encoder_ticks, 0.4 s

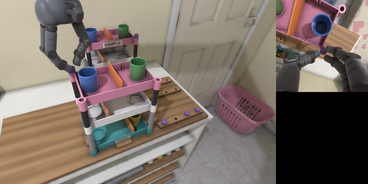R joints 131 19 -124 93 -68 40 71, 801 -74 317, -3 4 -100, 3 100 4, 12, tips 0 -17 176, 15 19 178, -15 17 177. Torso joints 598. Base. Camera 383 116 577, 48 -58 -66, -74 -67 6
3538,2268,639,3103,1269,2498,2856,12,0,-17,176,15,19,178,-15,17,177,598,0,0,2048

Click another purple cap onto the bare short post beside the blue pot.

3571,2267,638,3090,1244,2534,2832,27,0,-25,176,15,25,178,-15,24,178,598,0,0,2048
